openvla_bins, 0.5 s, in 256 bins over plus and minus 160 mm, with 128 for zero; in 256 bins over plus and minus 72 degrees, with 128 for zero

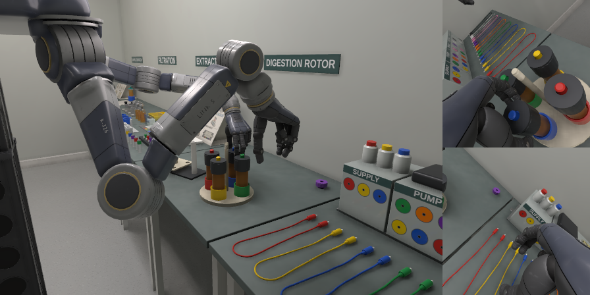R 115 14 687, 1 96 29, 78 -19 59, 57, tips 15 10 124, 24 83 125, 6 83 125, -10 40 66, -21 39 60. L 46 18 1077, 0 96 29, -34 -27 90, 57, tips 16 -10 124, 23 -83 125, 6 -82 125, -10 -40 66, -21 -39 59. Base. Camera 1245, -1 -96 -29

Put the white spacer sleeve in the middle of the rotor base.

128 128 128 128 128 128 152 128 128 128 128 128 128 128 128 128 128 128 128 128 128 128 107 71 130 128 115 124 100 127 117 128 128 137 128 128 137 128 128 128 128 128 128 128 128 128 128
